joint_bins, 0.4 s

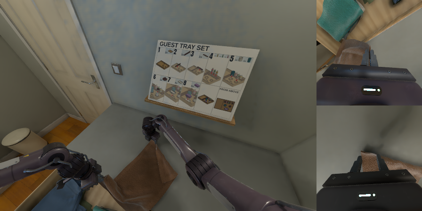R joints 36 -11 -31 51 -58 -85 -57, 517 40 847, 5 -9 -99, -56 -83 5, 44. L joints 5 87 -39 128 -58 -16 60, 277 298 897, 1 -15 -99, 88 47 -7, 3. Torso joints 828. Base. Head 0 43. Camera 138 3 1544, 73 0 -68, 0 -100 0

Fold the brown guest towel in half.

140 124 112 102 145 148 115 101 128 128 128 129 128 127 129 0 128 128 128 128 128 128
